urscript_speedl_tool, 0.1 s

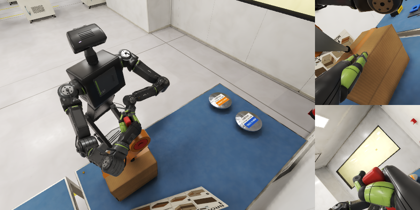R -150 560 453, -29 -2 96, 92 -28 28, 0, tips 54 68 90, 19 33 75, 6 32 75, -8 27 74, -18 27 75. L -200 880 531, 1 98 -20, -4 20 98, 29, tips 55 -104 74, 27 -143 97, 4 -153 102, -18 -145 97, -40 -123 85. Base. Camera 1851, -2 75 66, 100 3 0

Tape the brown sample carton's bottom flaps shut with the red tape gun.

speedl(in_tool([0.185, 0.063, 0.003, 0.00, 0.00, 0.00]), a=5) # right
rq_move(255) # right
set_thumb([0.000, 0.000, 0.000]) # right
set_index([0.000, 0.000, 0.000]) # right
set_middle([0.000, 0.000, 0.000]) # right
set_ring([0.000, 0.000, 0.000]) # right
set_little([0.000, 0.000, 0.000]) # right
speedl(in_tool([-0.003, 0.007, -0.016, 0.00, 0.00, 0.00]), a=5) # left
rq_move(217) # left
set_thumb([0.000, 0.000, 0.000]) # left
set_index([0.000, 0.000, 0.000]) # left
set_middle([0.000, 0.000, 0.000]) # left
set_ring([0.000, 0.000, 0.000]) # left
set_little([0.000, 0.000, 0.000]) # left
set_base([0.000, 0.000, 0.00])
